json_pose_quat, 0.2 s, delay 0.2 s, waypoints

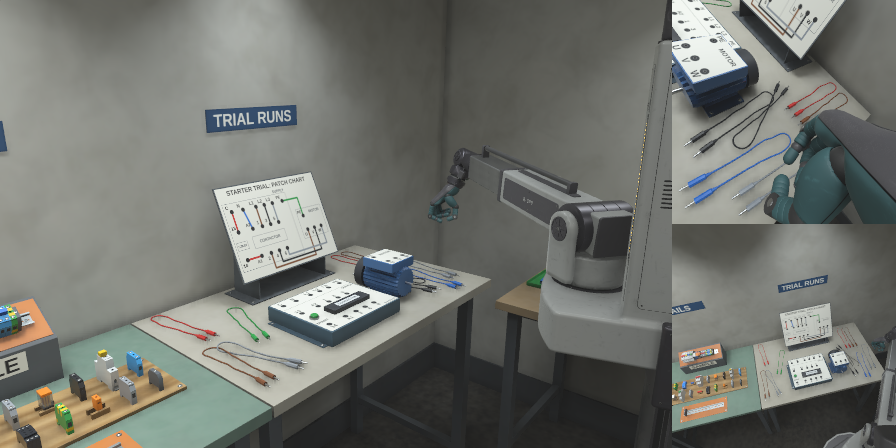R 500 -471 189, -29 20 -94, 96 12 -27, 1, tips 18 33 104, 18 62 105, 7 36 87, -9 32 78, -18 32 70. Base. Camera 85 1305 667, 41 -88 -26, -91 -42 -1
{"arm": {"position": [0.500, -0.471, 0.189], "rotation": [0.176, -0.664, -0.726, 0.026], "gripper": 0.001, "thumb": [0.018, 0.033, 0.104], "index": [0.018, 0.062, 0.105], "middle": [0.007, 0.036, 0.087], "ring": [-0.009, 0.032, 0.078], "little": [-0.018, 0.032, 0.070]}, "base": [0.000, 0.000, 0.000]}

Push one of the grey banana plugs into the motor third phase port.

{"arm": {"position": [0.503, -0.502, 0.129], "rotation": [0.031, -0.508, -0.858, 0.073], "thumb": [0.018, 0.032, 0.104], "index": [0.018, 0.063, 0.105], "middle": [0.006, 0.036, 0.087], "ring": [-0.009, 0.031, 0.077]}}
